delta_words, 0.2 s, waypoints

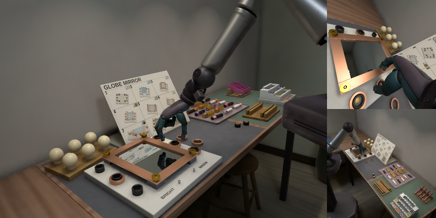R 14 353 770, 0 100 0, -100 0 2, 57, tips 15 11 125, 23 83 126, 6 83 125, -10 41 66, -22 39 60. Base. Camera 436, -2 31 95, 100 6 0

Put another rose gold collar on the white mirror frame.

R right 51 down 13 away 49 tipaway 0t500500500i500500500m500500500r500500500l500500500 B500500500
